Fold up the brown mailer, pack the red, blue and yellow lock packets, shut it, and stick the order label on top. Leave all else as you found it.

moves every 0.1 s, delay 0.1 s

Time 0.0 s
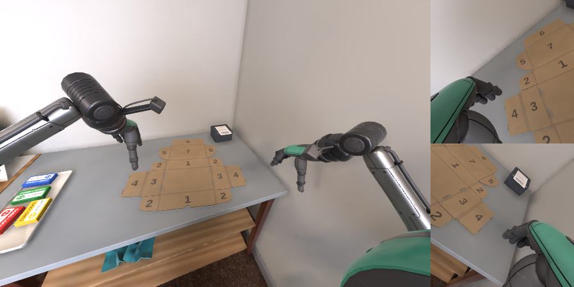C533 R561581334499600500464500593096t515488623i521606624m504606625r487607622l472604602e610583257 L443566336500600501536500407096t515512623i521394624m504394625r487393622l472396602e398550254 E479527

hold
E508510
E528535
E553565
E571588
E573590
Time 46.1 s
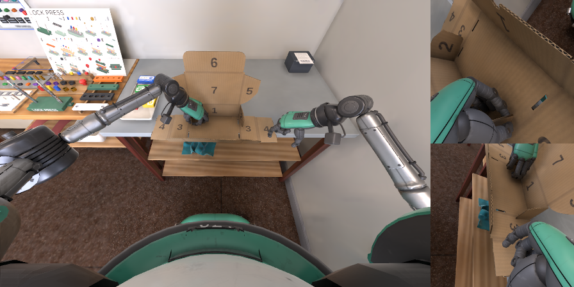C557 R561609325504600498414504551049t515503624i515591625m506543574r490540566l479539560e610579241 L474620357473591530405470504013t517460624i522445620m504418619r486410620l473409609e410564285 E500552

hold
R499502505
R499503506
R499503507
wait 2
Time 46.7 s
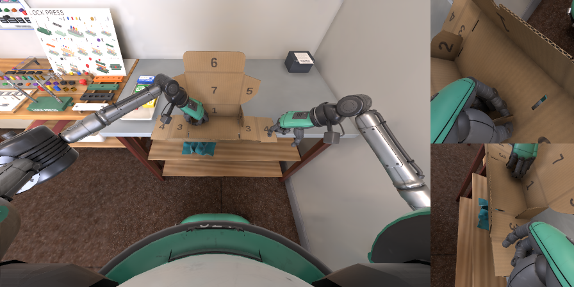C557 R561609326504600498414505551049t515503624i515591625m506543574r490540566l479539560e610579242 L474620357473591530405470504013t517460624i522445620m504418619r486410620l473409609e410564285 E500552

hold
R496506491
R492510479
R486513473
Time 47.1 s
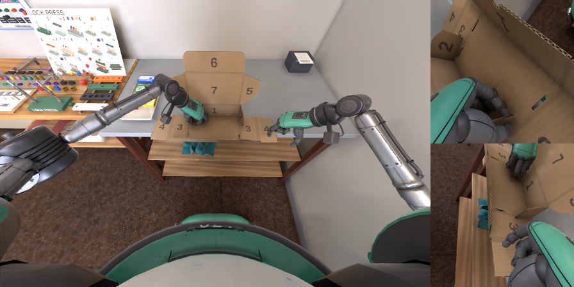C557 R560610325504600498414505551049t515503624i515591625m506543574r490540566l479539560e610579241 L474620357473591530405470504013t517460624i522445620m504419619r487410620l473409609e410564285 E500552

R480514476
R474514489499499499500
R471511504
R481505520499500500500
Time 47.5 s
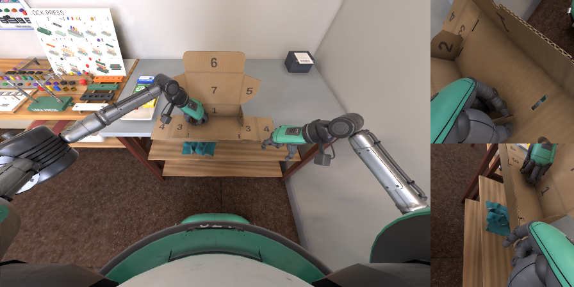C557 R553615314504600498414505551049t515503624i515591625m506543574r490540566l479539560e609580233 L474620357473591530405470504013t517460624i522445620m503418619r486410620l473409609e410564286 E500552

R494499529
R501497536
R499498538e486506530
R492499537
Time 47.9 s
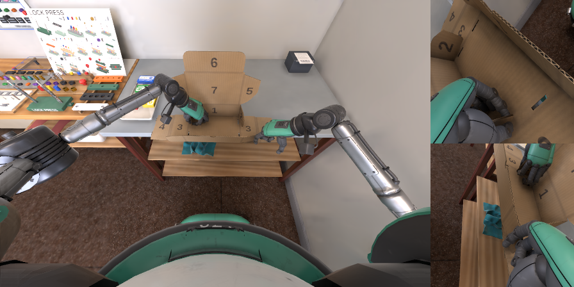C557 R548615323505600498414505551049t515503624i515591625m506543574r490540566l479539560e606583243 L474620357473591530405470504013t517460624i522445620m503418619r486410620l473409609e410564285 E500552

R483499534
R475498527
R470496519i499501500
R467495507
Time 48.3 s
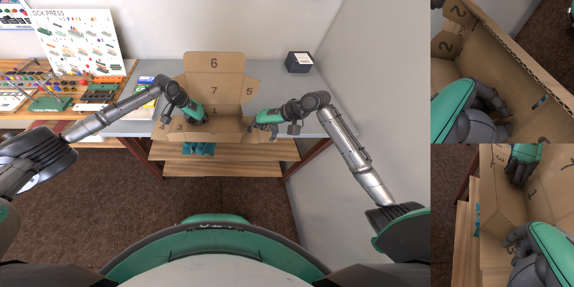C557 R542614336505600497414505551049t515503624i515590625m506543574r490540566l479539560e598585256 L474621357473591530405470504013t517460624i522445620m504418619r486410620l473409609e410564285 E500552

R466494497
R468498488
R472503483
R477508480
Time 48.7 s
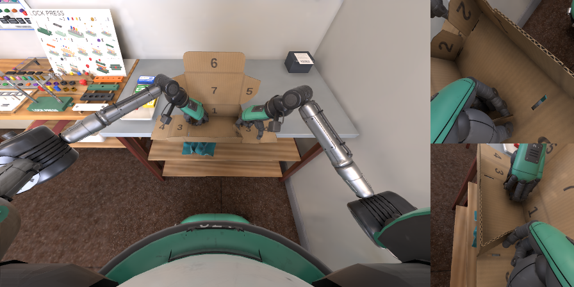C557 R529611334505600498414505551049t515503624i514590625m506543574r490540566l479539560e593587259 L474621357473591530405470504013t517460624i522445620m504418619r486410620l473409609e410564285 E500552

R485508484
R500504498
R515498515
R525494525
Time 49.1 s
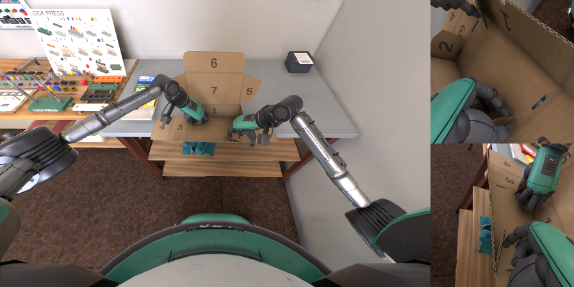C557 R524612327504600498414505551049t515503624i514591625m506543574r490540566l479539560e592589256 L474621357473591530405470504013t517460624i522445620m503418619r486410620l473409609e410564285 E500552

R529494525500501502500
R537499515504504507500i501500500
R543505502508507512500
R542512487512507517500
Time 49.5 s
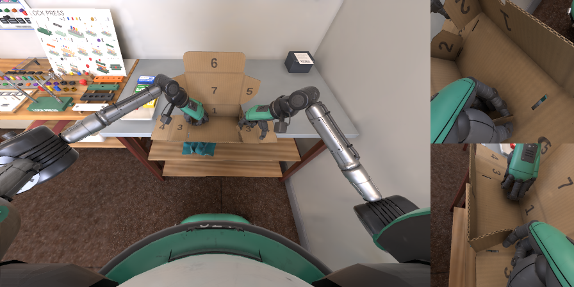C557 R536610335500600500415500553049t515503624i515591625m506543574r490540566l479539560e597586255 L474621357473592530405470504013t517460624i522445620m504418619r487410620l473409609e410564285 E500552

R537517477516506521500
R532523467518506524500e490505410
R530528461520506525500e466510412
R526535467518506522500
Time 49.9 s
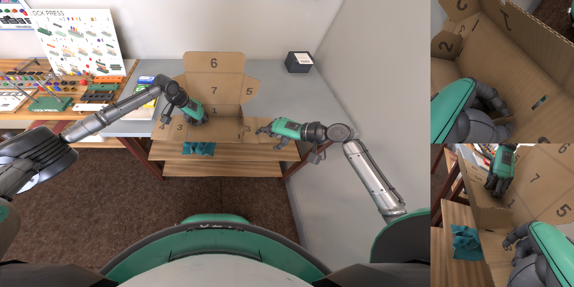C557 R550615327472594521425465557049t515503624i515591625m506543574r490540566l479539560e602586225 L474621357473591530405470504013t517460624i522445620m504418619r487410620l473409609e410564285 E500552

R520540481515505517500
R512543495511504513500
R507544503508503510500
R505535513505502507500
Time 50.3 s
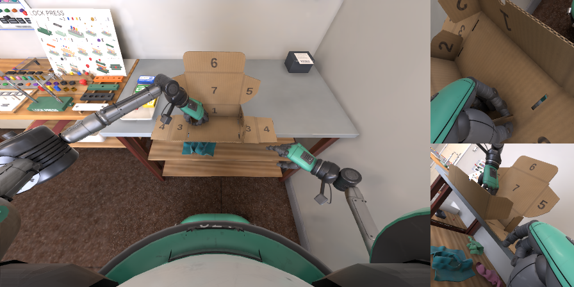C557 R559629318452576544443435550049t515503624i515591625m506543574r490540566l479539560e585592208 L474620357473591530405470504013t517460624i522445620m503418619r486410620l473409609e410564285 E500552

R504523522503501504500
R503511528
R502505528500500500500
R501502521
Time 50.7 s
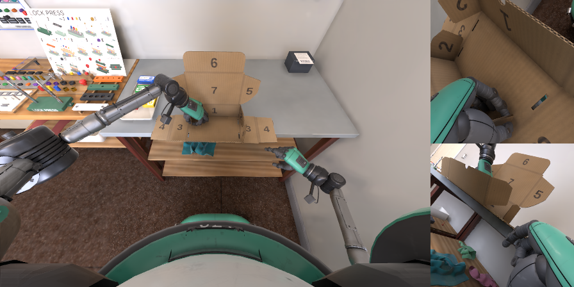C557 R560639325447569549449428547049t515503624i515591625m506543574r490540566l479539560e580597217 L474620357473591530405470504013t517460624i522445620m503418619r486410620l473409609e410564285 E500552

hold
R500501504
hold
R500500503
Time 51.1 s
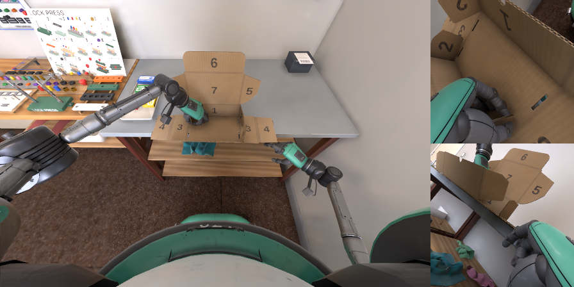C557 R561639329447569549449428547049t515503624i515591625m506543574r490540566l479539560e580597222 L474620357473591530405470504013t517460624i522445620m503418619r486410620l473409609e410564285 E500552

R500490503
R500476504499500499500
R498463505497499497500e517491489
R495456506494498495500i499500500e526487491
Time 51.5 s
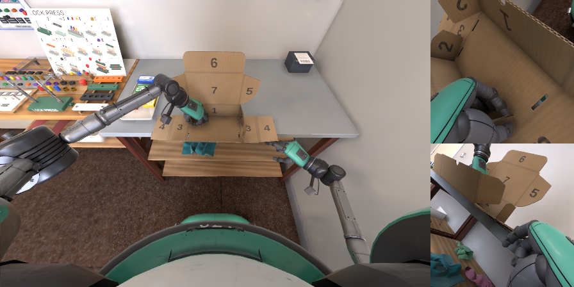C557 R561634329448570549449428547049t515503624i516591625m506543574r490540566l479539560e582597220 L474620357473591530405470504013t517460624i522445620m503418619r486410620l473409609e410564285 E500552

R491452508491496491500 Lm501498503
R487452510488495487500 Lm502499503r502501502
R480455511487495485500 Lm502500503r503502502
R473460511487498486500 Lm503499503r504503502
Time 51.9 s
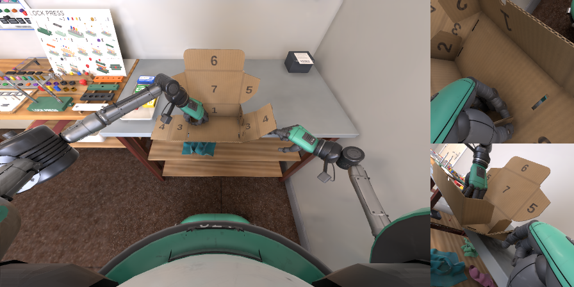C557 R558615330455581538438441551048t515503624i515589626m506543574r490540566l479539560e596590220 L474620357472591530405470504013t517462624i522447619m504419619r487411620l473409609e410564286 E500552

R465468507489503490500i500502500 Lm503497503
R460476502490508494500e507496518 Lm502494503r504502502
R457487497493515499500e489510503
R457495494497521504500e471522487
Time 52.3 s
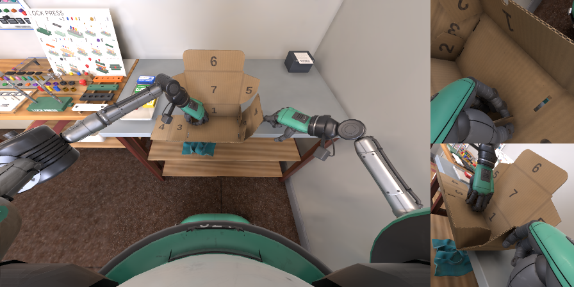C557 R546602330470592526431460561049t515503624i515591626m506543574r490540566l479539560e606583229 L474620357472591530405470503012t517462624i522447619m505421620r488413621l473409609e410564285 E500552

R462503492503526511500
R468508492508528515500
R473512494510530516500
R475512497510530515500e407508443
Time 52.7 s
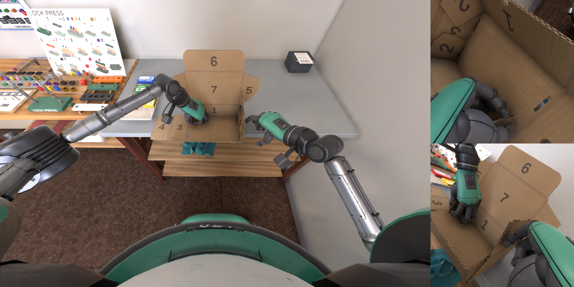C557 R531600327468587538461451578049t515503624i514591625m506543574r490540566l479539560e588593217 L474620357472591530405470503012t517462624i522447619m505421620r488413621l473409609e410564285 E500552

R478511501507525511500e418499461
R481508506503518506500i502501500e437496481
R485505514496510500500i503500500e461503506
R489502522490503496500e484512530
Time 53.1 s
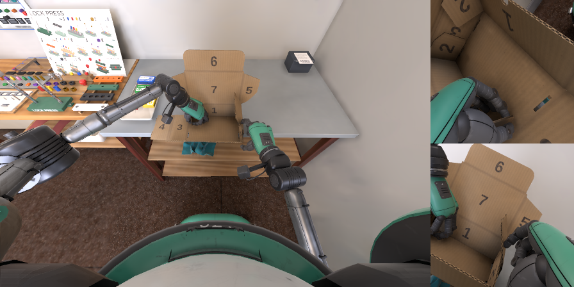C557 R524601328472576558500439579049t515503624i513591625m506543574r490540566l479539560e556595200 L474620357472591530405470503013t517462624i522447619m505421620r488412621l473409609e410564286 E500552

R491501527488498490500i503499500e508518547
R491502529489495485500e524518555
R488508523490498481500i502499500e517512549
R484516515490504479500e502507539
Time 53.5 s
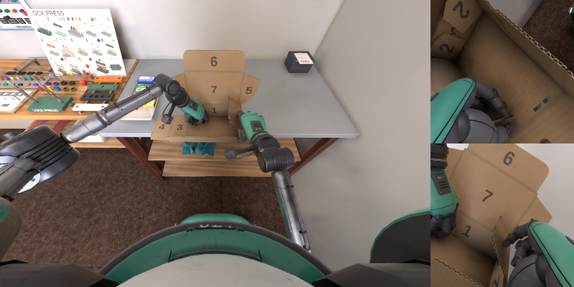C557 R520600337484586548492450586051t515501624i515591625m506543574r490540566l479539560e557601220 L474621357472591530405470503013t517462624i522447619m505421620r488412621l473409609e410564286 E500552

R483522510488507479500t500502500e495505537
R487524509484507480500e496503544
R496523510478508480500t501503501e499499556
R503519510475509478500t500501501e501493566
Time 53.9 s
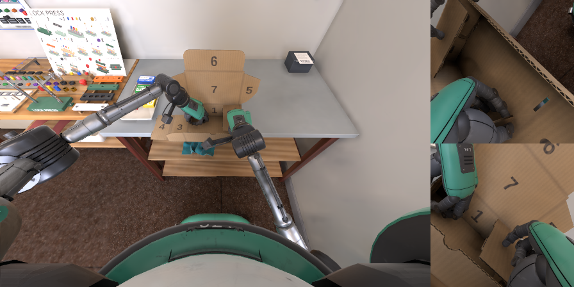C557 R516607339510593535489466593050t515503624i516591625m506543574r490540566l479539560e556602232 L475620357473591530405470503013t517462624i522447619m505421620r488412621l473409609e411564286 E500552

R504514508475505474500i500499501e504487568
R501511504477500472500t500499500e503483560
R500511501480494471500i499498501e498484544
R500512499483489471500
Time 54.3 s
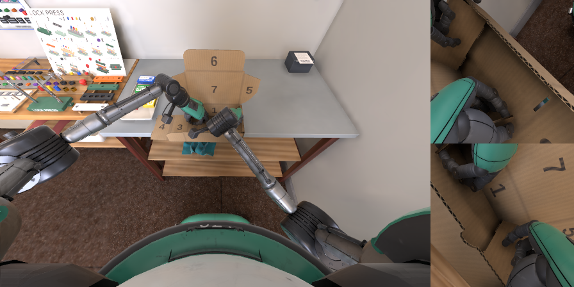C557 R518612339544590505489500599049t515503625i516593625m506543574r490540566l479539560e557598258 L474620357473591530405470503013t517462624i522447619m505421620r488412621l473409609e410564285 E500552

R500512499488487475500i499496500
R500511500492487481500
R501508501496491488500
R500505502t500499500
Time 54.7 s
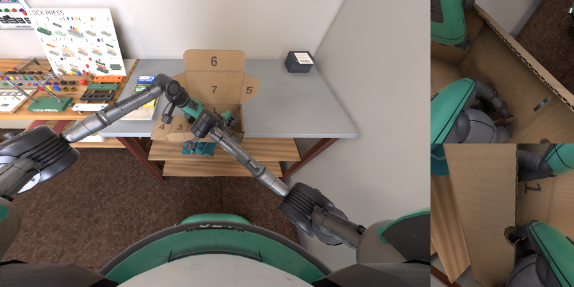C557 R519615338573568502477522595049t515503625i515591625m506543574r490540566l479539560e556594266 L475620357473591530405470503013t517462624i522447619m505421620r488412621l473409609e411564285 E500552

Rt500504500i500494500r500500499
Rt500507500i500492500m500500497r500500497l500501498
Rl501500497
R503504503499499499500m500500497r500500497l501500497
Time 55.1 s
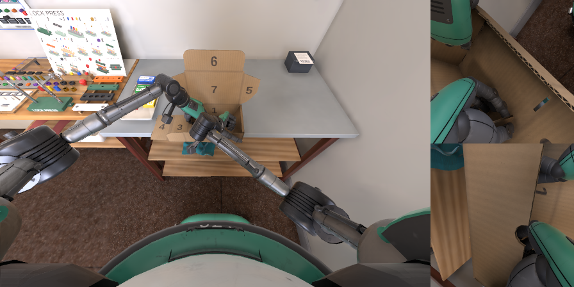C557 R519615337576565504475524594046t515505625i515588625m506543573r490540565l479539559e556594266 L474620357473591530405470503013t517462624i522447619m505421620r488412621l473409609e411564286 E500552

R505503502499498498500t501500500i500497500m500500497r500500497l501500497
R508502502499498497500t501498500i500499500m500500497r500500497
R510502503499499497500t500502500i500495500r500501498 L488526499
R511501503t500498500i499500501l500501500 L487526499
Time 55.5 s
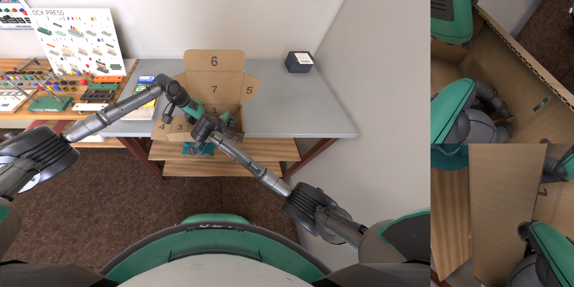C557 R520615337577564507472525593043t515508625i516588625m506543569r490540561l479539555e558594266 L475620357473591530404471503013t517462624i522447619m505420620r488412621l473409609e411564286 E500552

R513502504t500495500i498502501m500500506r500500503l500499503
R515502504i497502501l500499503 L487526499
R514503505i497500500r500500502 L487526499
Rr500500502l500500502
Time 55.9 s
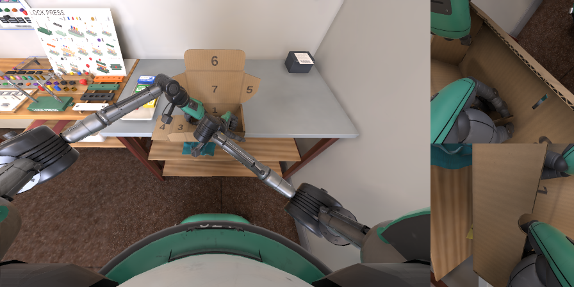C557 R522614337577563509469525592049t515504625i518594626m506543573r490540563l479539557e561595265 L475620358473592530404471503013t517461624i522447619m505418620r487410621l473409609e411564286 E500552

Ri496494500r500500502
Ri496493500
R500502504499500500500i496491501 L500502503499500500500
Ri496490501
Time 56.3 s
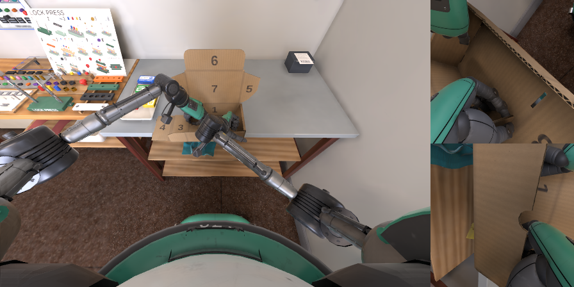C557 R523614337577563509469525592052t515503625i518596625m506543574r491540565l479539559e562595265 L474620357473592530404471503014t517461624i522447619m505418619r488411621l473409609e411564285 E500552

Ri496491501 L501503504m499497503r498496500
Ri498496500 Li499511494m497496502
Lt501483493m495496502
R503501499501502500500 L497508499499500504500i498512493m496495502
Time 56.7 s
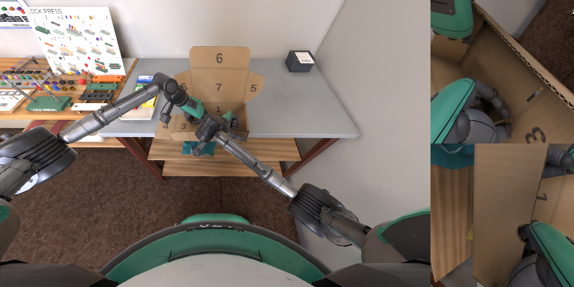C557 R522614337577563509468526591048t515503625i513588626m506543574r490540565l479539559e561595264 L475619357475592530404473503013t516460624i522448619m505416622r489410622l473409609e410564284 E500552

R509502498501504499500i500499500 L494515497497500506500
R511502497500504499500i501500500 L491520495496500508500m500496502
Ri501501500 L488525493495500509500
R504501501 L486527493494500509500m505499503
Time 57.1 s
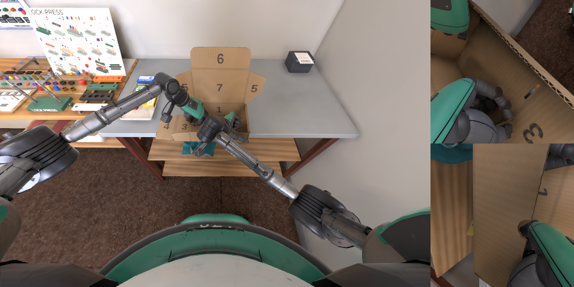C557 R525614336578563507472525593048t515503625i513589625m506543574r490540565l479539559e562595264 L474620357472591529405470503014t515461624i526449618m500414621r487408622l473409609e411564285 E500552

R505501502i501499500 Lm505502503r502501500
R508501502 L486527494m505506504
R510501502 Lm505506504
R510501503i499497500 Lm505506503
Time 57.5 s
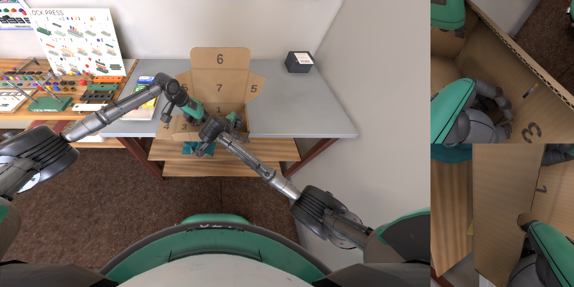C557 R526614336577563507471525593050t515503625i516592625m506543574r490540565l479539559e563595264 L474620357472591529405469503012t514461624i526450618m501417620r485407620l473409609e411564285 E500552

R509502503 Lm505500503
Ri498495500
Ri497494501
Ri497493501
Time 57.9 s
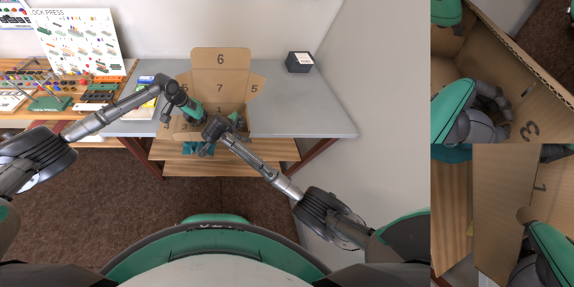C557 R527613336577563508470525592051t515503625i517594625m506543574r490540565l479539559e565595263 L473620357472591529405470503008t513460623i526450618m505424621r485405619l473409609e410564285 E500552

R508503504i496492501
R510503504
R513503504i496491501
R514502505
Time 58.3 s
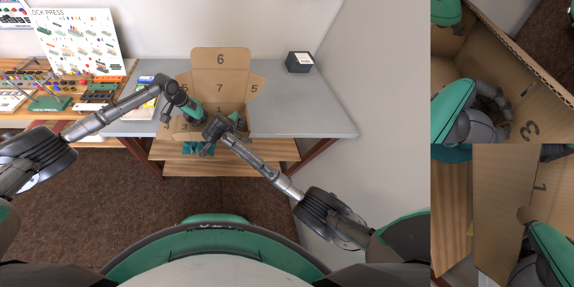C557 R528613336577563508470525592051t515503625i517594625m506543574r490540565l479539559e565595263 L473620357472591529405470503008t513460623i526450618m505424621r484405619l473409609e411564285 E500552

R515502505i496489501
R515502505i496488500
R515502505i495487500
R514502505500503498500i495487500
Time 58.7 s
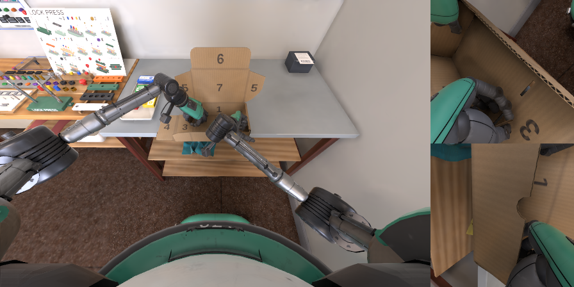C557 R531613336577563508470525592051t515503625i516594625m506543574r490540565l479539559e567595263 L473620357472591529405470503008t513460623i526450618m505424621r484405620l473409609e410564285 E500552

R514501504i496487500
R515501504i496486500
R515501504i495484500
R513501504i495481501
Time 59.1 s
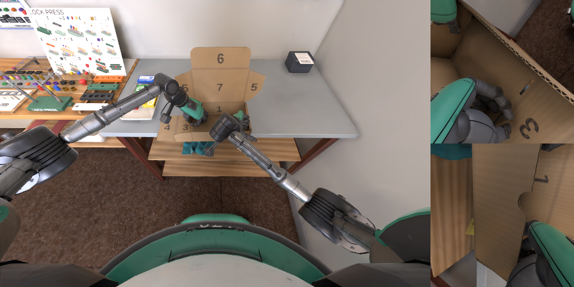C557 R532613337577563509468525591052t515503625i516597624m506543574r490540565l479539559e569595262 L474620357472592529405470503009t513460623i526450618m505423621r484404620l473409609e411564285 E500552

R509500504501507501500i495479501
R505497504502511507500i497478501
R503496505502514511500i498480500
R502495505502514513500
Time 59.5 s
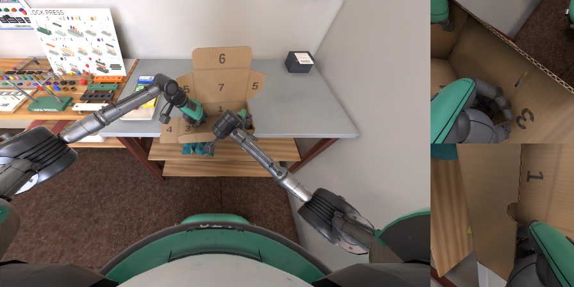C557 R533612337573569505473522594048t515503625i514589625m506543574r490540565l479539559e569595262 L473620356472592529405470504006t513459623i526450618m507426621r486410620l473409609e410564285 E500552

R502498505503514513500 L490525498
R502504504504514513500i498489500
R503508504504513512500i498492500
R503510504503511510500i499494500
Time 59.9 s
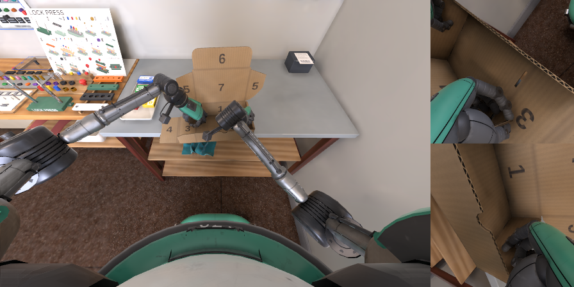C557 R531612338556583497487513598044t515503625i513581626m506543574r490540565l479539559e564597260 L473621356472592529405470504006t513459623i526450618m507426621r486410620l473409609e410564285 E500552

R503511503502509508500i499498500
R502512503501507506500i499501500
R501512503i499505500
R501515502499503502500i499507500r499500501
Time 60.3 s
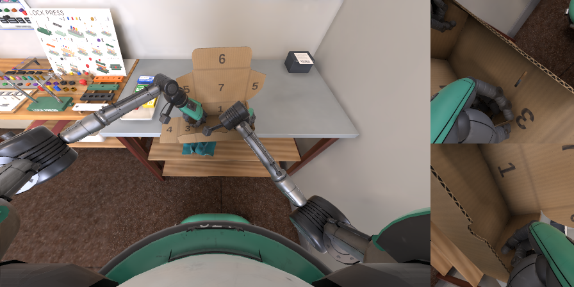C557 R531614339548587496494508599044t515503625i513579626m506543574r491540566l479539559e563597258 L473621357472592529405470504006t513459623i526450618m507426621r486410620l473409609e410564285 E500552

R502516502i501508500
Ri502507500
Ri502505500
R504504503498501501500
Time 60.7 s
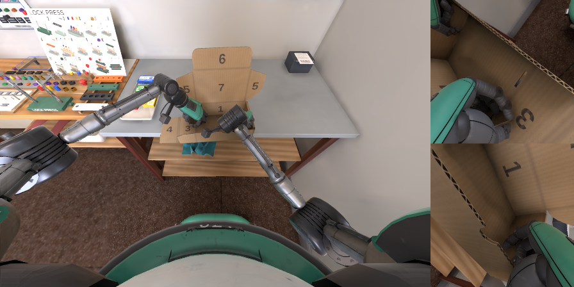C557 R530617339548588495494508599048t515503625i514589626m506543574r489540566l479539559e563598257 L473620356472592529405470504006t513459623i527450618m507427621r486410620l473409609e410564285 E500552

hold
hold
R505492508501497506500e518496505 L491525498
R507480511503493511500r501501501e527494506 L493525499
R509467511505490517500 L494525499
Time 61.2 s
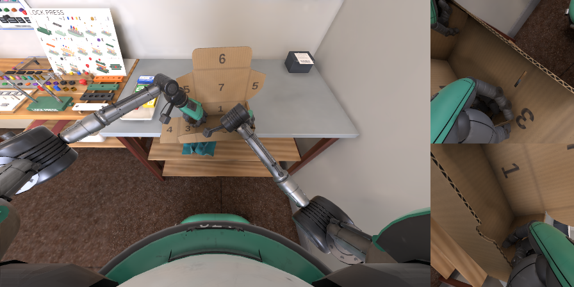C557 R531614340545589498490507599049t515503625i515590626m506543574r489540566l479539559e565597258 L473620356472592529405470504006t513459623i527450618m506427621r486410620l473409609e410564285 E500552

R509464507505487523500 L494525499
R516464508504485526500
R525468512504484527500
R539478518502482528500
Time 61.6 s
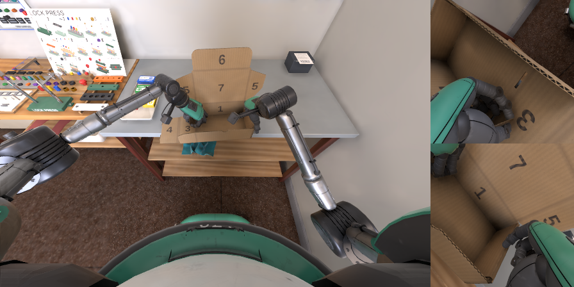C557 R535600343515598510471495596049t515503625i515590626m506543574r490541567l479539559e575596256 L474621357471591529405469503005t514459623i527449618m506429620r486412619l473409609e411564285 E500552

R549488524501480527500
R550494532501480527500
R543496539500481526500
R528498547499483524500
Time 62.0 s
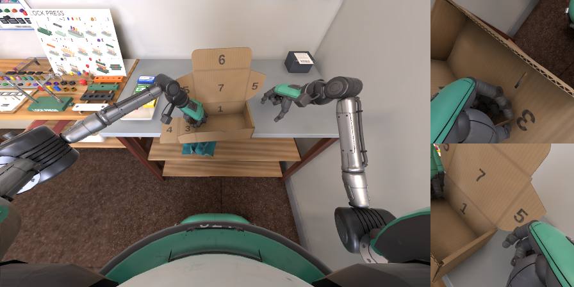C557 R552595352475596510451478584049t515503625i515590626m506543574r490541567l479539559e586593254 L473621357471591529405469503005t514459623i527449618m506429620r486412619l473409609e410564286 E500552

R515500551498484520500
R498502543498488515500
R484502528499492510500
R478503507500496504500
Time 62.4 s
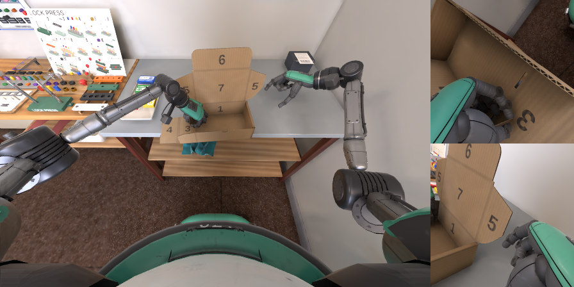C557 R556593369450587500441466574049t515503625i515590626m506543574r490541567l479539559e585583273 L473621356471591529405469504005t514459623i527449618m506429620r486413619l473409609e410564285 E500552

R481502489501499499500
R485501476503502496500e497521471
R489500470506503494500i501500500e499523464 L492524499
R486499471507503492500
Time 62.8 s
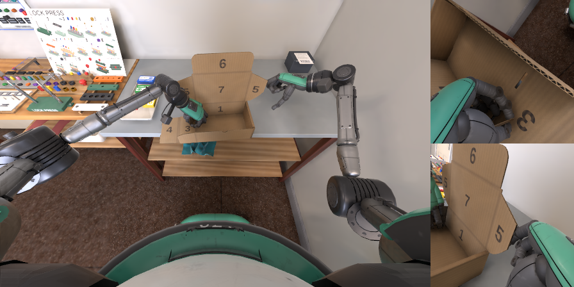C557 R549593361452588505441464572050t515503625i514592625m506543574r490541567l479539559e583589266 L473621356471591529405469504004t514459623i527449618m506430620r486413619l473409609e410564285 E500552

R480498475508504491500
R472495484509504491500i502499500
R467494493509504492500
R465495504508503493500i503500500
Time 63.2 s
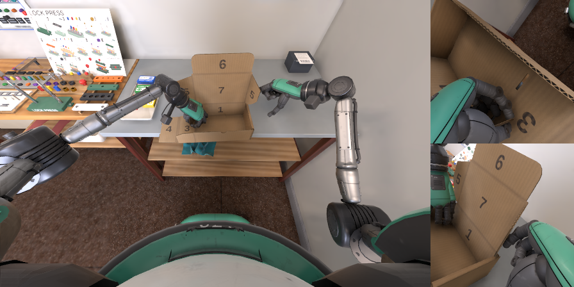C557 R542591353463591518441462571049t515503625i514590625m506543574r490541567l479539559e582594256 L473621356471591529405469504004t514459623i527449618m506431620r486413619l473409609e410564285 E500552

R466496512507503494500
R471497521505502495500
R476499528504502497500
R482502531i501503500
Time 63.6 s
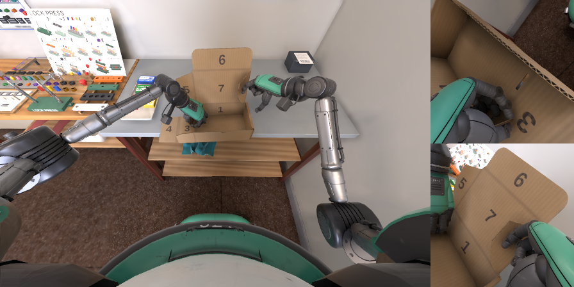C557 R529588359471591529442459570048t515503625i516588625m506543574r490541567l479539559e576595259 L473621357471591529405468504004t514459623i527449618m506431620r486413619l473409609e411564285 E500552

R488504530i500504500e487495520
R498503515i500505500
R506502495499499500500i499506500
R512502481498499501500
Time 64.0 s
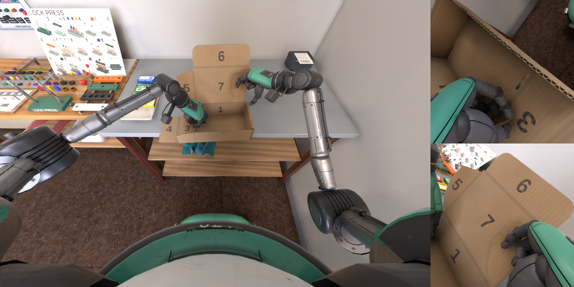C557 R528588363471591529441459570049t515503625i517590626m506543574r490541567l479539559e574594263 L474621356471591529405468504004t514459623i527449618m507430620r486413619l473409609e411564285 E500552

R515503477i498504499
R521504480496499502500
R527505485495498503500
R529505491494497504500
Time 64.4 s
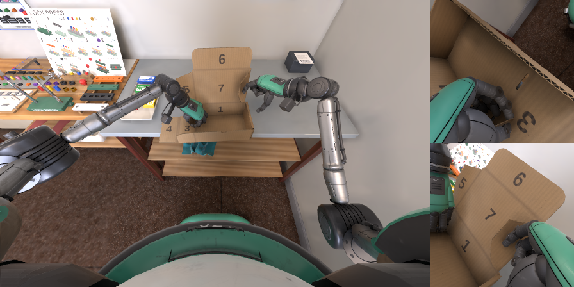C557 R536589354468591525442460571051t515503625i515593625m506543574r490541567l479539559e580595255 L474621357471591529405468504004t514459623i527449618m507430620r486413619l473409609e411564286 E500552

R525505495495497504500i500498500
R516504499496498502500
hold
R501502503
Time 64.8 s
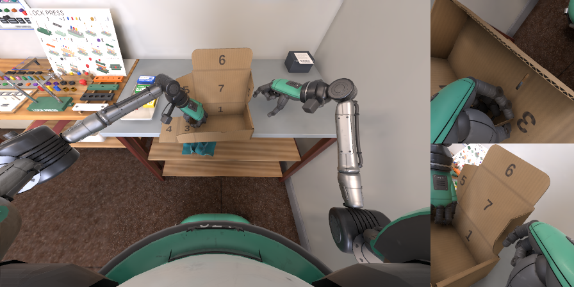C557 R543590352464591520441461571050t515503625i515592625m506543574r490541567l479539559e583594254 L473621356471591529405468504004t514459623i527449618m507430620r486413619l473409609e410564285 E500552

hold
hold
R496501493502494494500 L493512498t502486495i494509495m498488503r502499502
R492501483504486486500 L494499497t501494498i498504498m499495501r501499501l500499500
